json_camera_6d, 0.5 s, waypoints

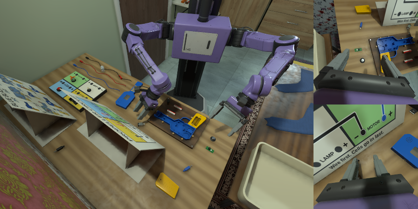R -95 47 806, -56 70 43, -45 -70 56, 45. L 278 86 672, -53 76 39, -55 -65 53, 94. Base. Camera 707, 1 -63 -78
{"right": {"position": [-0.095, 0.047, 0.806], "rotation": [-0.696, -0.123, -0.708, -0.446, -0.699, 0.560], "gripper": 0.045}, "left": {"position": [0.278, 0.086, 0.672], "rotation": [-0.652, -0.063, -0.756, -0.547, -0.651, 0.526], "gripper": 0.094}, "base": [0.000, 0.000, 0.000]}

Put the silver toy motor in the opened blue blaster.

{"right": {"position": [-0.089, 0.065, 0.791], "rotation": [-0.769, -0.261, -0.583, -0.207, -0.762, 0.613], "gripper": 0.045}, "left": {"position": [0.278, 0.086, 0.672], "rotation": [-0.651, -0.063, -0.756, -0.547, -0.652, 0.525], "gripper": 0.094}, "base": [0.000, 0.000, 0.000]}
